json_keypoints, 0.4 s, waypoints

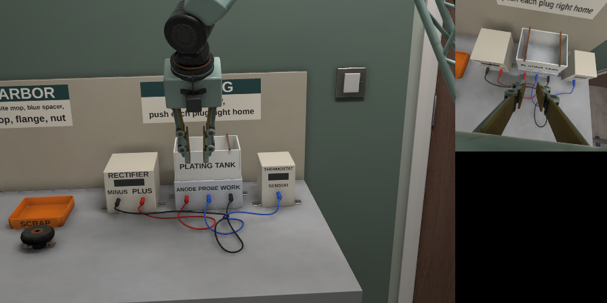R 775 128 195, 37 -21 -91, -50 -87 0, 31. Base. Camera -244 693 584, 80 -51 -32, -55 -84 -2
{"arm": {"points": [731.1, 152.5, 303.4, 787.8, 149.6, 194.7, 762.6, 105.5, 194.6]}, "base": [0.0, 0.0, 0.000]}

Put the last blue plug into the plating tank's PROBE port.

{"done": true}
